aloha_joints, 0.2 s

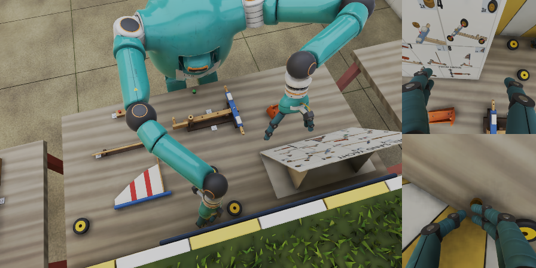R joints 112 32 -81 46 -104 77 101, 730 -129 835, 30 -16 -94, -46 84 -29, 8, tips 0 -14 146, 12 12 146, -12 12 147. L joints 130 79 -85 116 -91 79 -24, 543 200 1006, 42 0 -91, 0 -100 0, 126, tips 0 75 145, 12 -74 147, -12 -74 147. Torso joints 389. Base. Camera 769 -159 1715, -38 10 -92, 26 96 0
[2.267, 1.377, -1.482, 2.016, -1.588, 1.372, -0.412, 1.00, 0.000, 0.075, 0.145, 0.012, -0.074, 0.147, -0.012, -0.074, 0.147, 1.953, 0.559, -1.421, 0.809, -1.817, 1.338, 1.758, 0.07, 0.000, -0.014, 0.146, 0.012, 0.012, 0.146, -0.012, 0.012, 0.147, 0.389, 0.000, 0.000, 0.000]

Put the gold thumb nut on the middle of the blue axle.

[2.267, 1.376, -1.482, 2.016, -1.588, 1.372, -0.412, 1.00, 0.000, 0.075, 0.145, 0.012, -0.074, 0.147, -0.012, -0.074, 0.147, 1.948, 0.564, -1.423, 0.823, -1.820, 1.336, 1.767, 0.06, 0.000, -0.014, 0.145, 0.012, 0.012, 0.146, -0.012, 0.011, 0.146, 0.389, 0.000, 0.000, 0.000]
